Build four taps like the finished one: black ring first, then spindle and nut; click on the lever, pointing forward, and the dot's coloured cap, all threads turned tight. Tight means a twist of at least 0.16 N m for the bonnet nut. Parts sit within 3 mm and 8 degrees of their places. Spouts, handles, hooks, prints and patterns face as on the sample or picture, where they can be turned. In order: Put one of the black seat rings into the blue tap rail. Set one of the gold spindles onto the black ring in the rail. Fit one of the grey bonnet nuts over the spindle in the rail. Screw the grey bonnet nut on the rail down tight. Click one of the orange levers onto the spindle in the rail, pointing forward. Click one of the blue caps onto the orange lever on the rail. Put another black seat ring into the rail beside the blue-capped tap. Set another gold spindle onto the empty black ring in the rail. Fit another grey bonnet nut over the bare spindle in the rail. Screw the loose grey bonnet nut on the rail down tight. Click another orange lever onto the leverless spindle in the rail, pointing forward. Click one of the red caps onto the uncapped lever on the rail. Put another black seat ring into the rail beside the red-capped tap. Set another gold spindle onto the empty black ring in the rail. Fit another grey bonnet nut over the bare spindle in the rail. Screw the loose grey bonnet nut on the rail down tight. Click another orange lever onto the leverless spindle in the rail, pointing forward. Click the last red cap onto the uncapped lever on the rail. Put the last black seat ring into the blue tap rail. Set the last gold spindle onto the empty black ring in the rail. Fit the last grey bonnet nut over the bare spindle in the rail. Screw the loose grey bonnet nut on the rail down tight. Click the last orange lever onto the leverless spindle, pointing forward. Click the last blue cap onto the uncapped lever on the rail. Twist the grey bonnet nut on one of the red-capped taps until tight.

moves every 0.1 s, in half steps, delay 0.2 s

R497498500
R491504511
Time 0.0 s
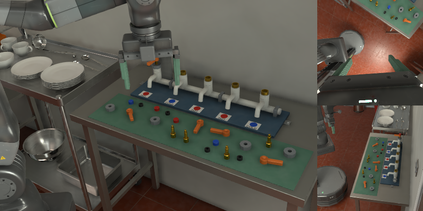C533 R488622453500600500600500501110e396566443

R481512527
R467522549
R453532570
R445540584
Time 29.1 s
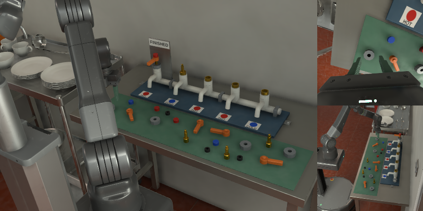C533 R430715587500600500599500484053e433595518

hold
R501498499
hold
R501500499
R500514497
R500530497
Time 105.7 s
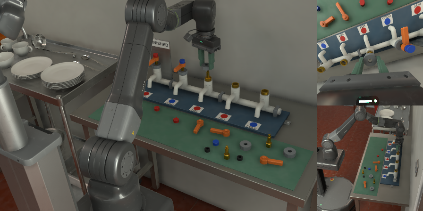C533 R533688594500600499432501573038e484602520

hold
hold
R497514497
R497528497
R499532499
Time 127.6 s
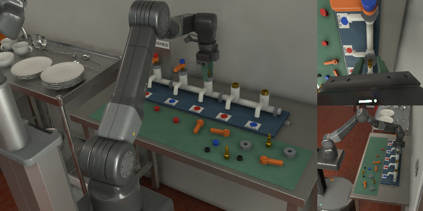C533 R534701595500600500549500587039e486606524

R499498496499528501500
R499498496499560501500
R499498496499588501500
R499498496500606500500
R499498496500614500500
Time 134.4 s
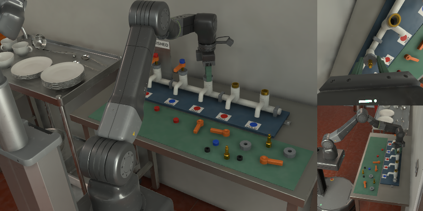C533 R534701595501600500528500404039e486606524

R499500496500396500500
R497500494500402500500
R497500494499412501500
R497500494499440501500
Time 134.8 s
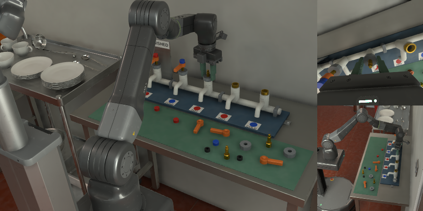C533 R534701595501600502585500447039e486605523

R497500494499468501500
hold
hold
hold
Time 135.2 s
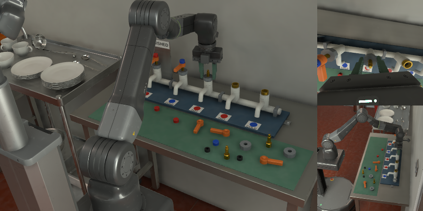C533 R534701595501600502594500466039e486605523

R499500493499514501500
R499500493499530501500
R499500493499540501500
R499500493499544501500
R499500493499552501500
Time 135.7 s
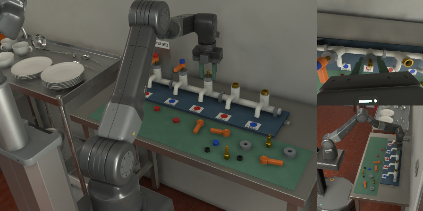C533 R534701595501600501589500454039e486605523

R499500493499558501500
R497500494499560501500
R497500494500562500500
R497500494500562500500
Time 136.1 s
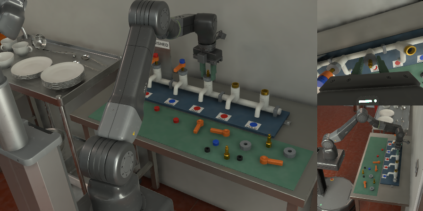C533 R534701595501600501565500424039e486605523

R497500494499560501500
R497500494500546503500
R499500496500530503500
R499500496500522500500
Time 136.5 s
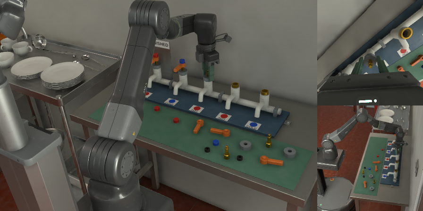C533 R534701595502600501528500404039e486605523

R499500496500522500500
R499500496500522500500
R499500496500524500500
R499500496500536500500
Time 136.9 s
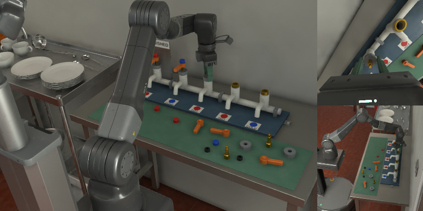C533 R534701595502600501510500401039e486605523

R499500496500552500500
R497500497500560500500
R497500497500560500500
R497500497500560500500
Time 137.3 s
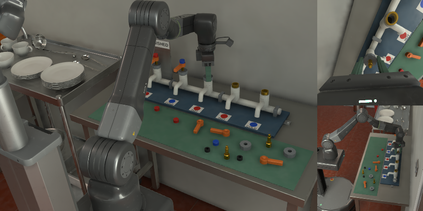C533 R534701594502600500477500403039e486606524

R497500497500562500500
R497500497500562500500
R497500497500562500500
R499500499500560500500
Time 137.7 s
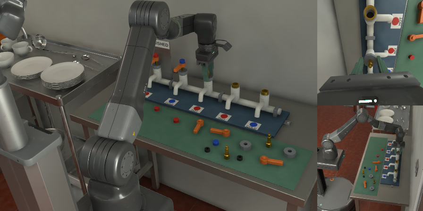C533 R534701594501600499438500421039e486606524

R499500499500558500500
R499498499500494500500
hold
hold
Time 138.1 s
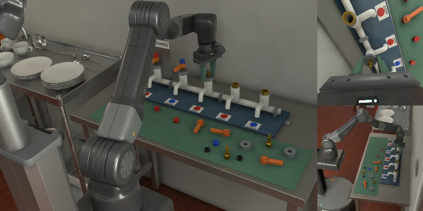C533 R534701594501600499417500445039e486606524

hold
hold
R500500497500516500500
R499500499500534500500
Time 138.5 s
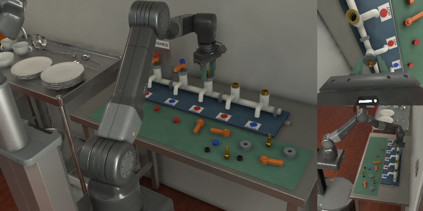C533 R534701594501600499425500434039e486606524

R499500499500542500500
R499500499500540500500
R500500497500526500500
hold
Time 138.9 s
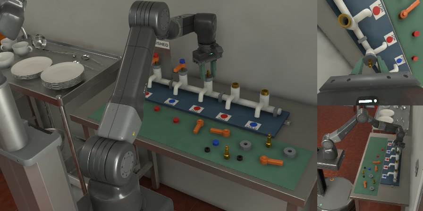C533 R534701594501600499411500455040e486606524

hold
R500500497500502500511
hold
R500498497
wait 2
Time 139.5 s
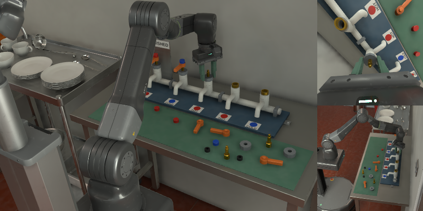C533 R534701594501600499409500458039e486606524

hold
hold
hold
R499480499501500501500
R499460499504500501500
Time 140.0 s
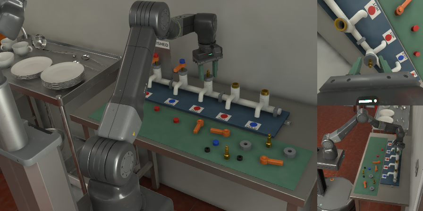C533 R534701594501600499409500459050e486606524

R499432496
R496418490500496500500
R491432470500474500500
R484462449500448500474
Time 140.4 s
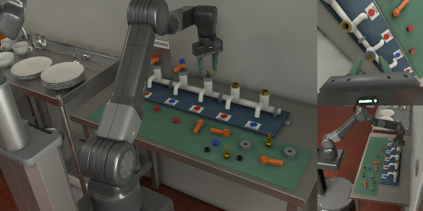C533 R534689594500600500409500458050e484601520

R479500429500426500500
R476530420499410501500
R476548418499402501500
R477552419500400500500
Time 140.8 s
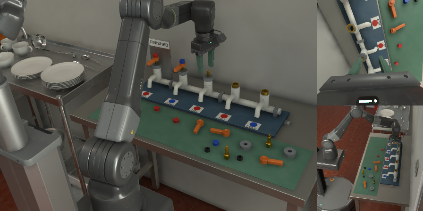C533 R529689578500600500449500414031e481591510

R477554419500400500500
R477556422500400500500
R477556425500400500500
R479554429500406500500
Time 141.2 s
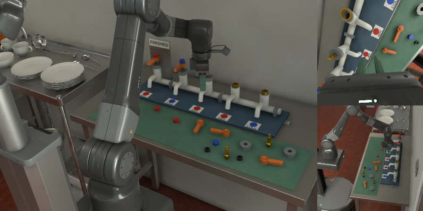C533 R526699563500600500511500401024e480586504

R481548440500426500500
R487542457499452501500
R492532474500476500500
R496524484500492500500
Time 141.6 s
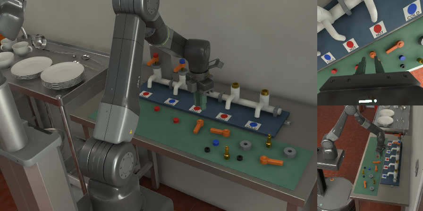C533 R522710551500600500561500420024e480585502

R497514491
R499510499
hold
hold
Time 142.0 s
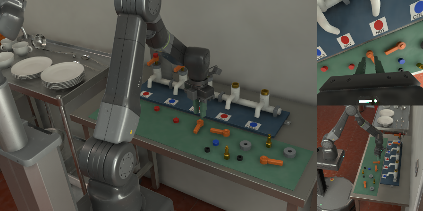C533 R522714549500600500564500423024e481586503

hold
R499512499
R499526499
R499530499
R499522499
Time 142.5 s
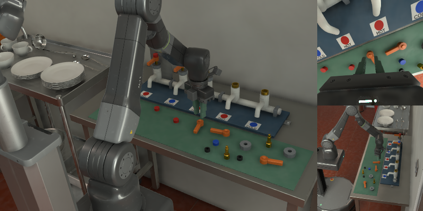C533 R521716549500600500563500423024e482588505

R499514499
R500508500
R501504499
hold
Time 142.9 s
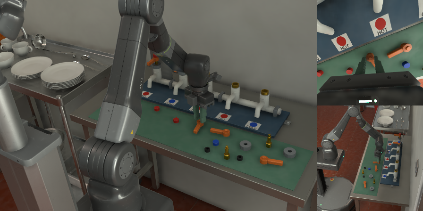C533 R521721550500600500563500423024e483590507

hold
R499500499500500500476
hold
hold
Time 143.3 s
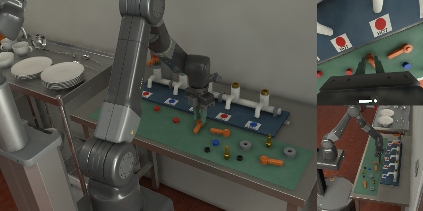C533 R522721550500600500563500423024e483590507

hold
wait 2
R500480503
R504460513
R509438533500504500500
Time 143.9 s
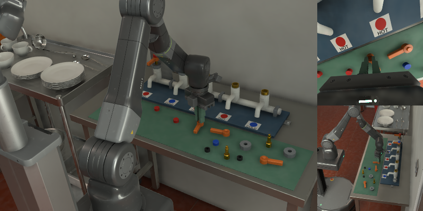C533 R522721550500600500563500423010e483589507

R515424550500508500500
R519416563500510500500
R520414570500510500500
R521418574500510500500
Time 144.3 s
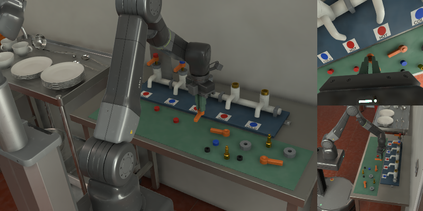C533 R524707558500600500560500420010e480587504

R521424577500510500500
R524436582500510500500
R527450588501510499500
R525468581501508499500
